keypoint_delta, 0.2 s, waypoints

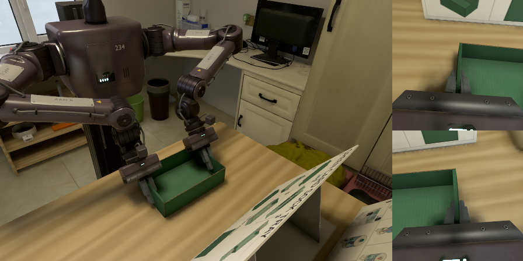R -108 574 489, 40 77 -50, -77 -1 -63, 6. L 69 565 630, 42 76 -50, -77 0 -64, 6. Base. Camera 1395, 2 56 83, 100 -3 0

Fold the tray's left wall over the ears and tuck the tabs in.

R500510501502499501503500500 L502516497502503506495503500 B500500500
